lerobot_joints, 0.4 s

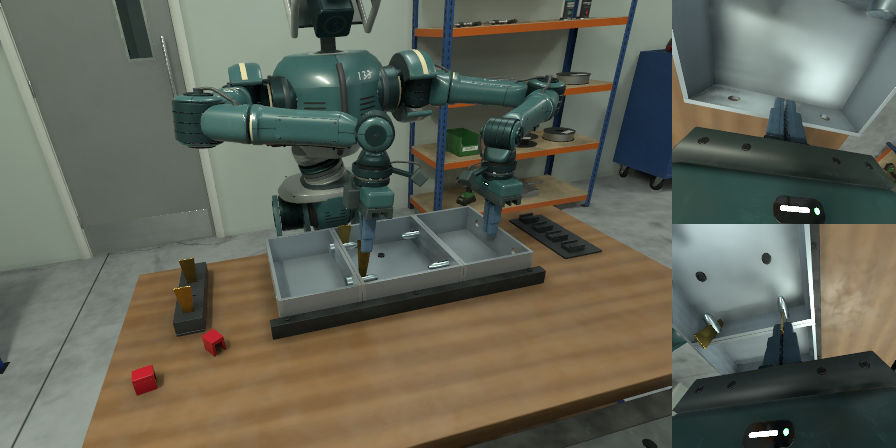R joints 96 19 -97 91 -87 90 -18, 463 -55 117, 1 -10 -99, 100 0 1, 2. L joints 79 61 -87 117 -98 86 -34, 398 254 64, 0 0 -100, -100 0 0, 4. Torso joints 348. Base. Camera 1100 -258 489, -87 20 -44, 25 97 -5
{"right_j1.pos": 95.5, "right_j2.pos": 18.9, "right_j3.pos": -97.0, "right_j4.pos": 91.1, "right_j5.pos": -87.3, "right_j6.pos": 90.2, "right_j7.pos": -18.2, "right_grip.pos": 2, "left_j1.pos": 79.3, "left_j2.pos": 61.5, "left_j3.pos": -87.2, "left_j4.pos": 117.3, "left_j5.pos": -97.6, "left_j6.pos": 86.2, "left_j7.pos": -34.0, "left_grip.pos": 3, "t1.pos": 348.4, "forward.pos": 0.0, "left.pos": 0.0, "turn_left.pos": 0.0}

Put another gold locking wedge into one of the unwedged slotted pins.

{"right_j1.pos": 94.9, "right_j2.pos": 18.8, "right_j3.pos": -97.4, "right_j4.pos": 91.1, "right_j5.pos": -87.9, "right_j6.pos": 89.6, "right_j7.pos": -18.1, "right_grip.pos": 0, "left_j1.pos": 79.3, "left_j2.pos": 61.5, "left_j3.pos": -87.2, "left_j4.pos": 117.3, "left_j5.pos": -97.6, "left_j6.pos": 86.2, "left_j7.pos": -34.0, "left_grip.pos": 6, "t1.pos": 348.4, "forward.pos": -0.1, "left.pos": 0.2, "turn_left.pos": 0.0}
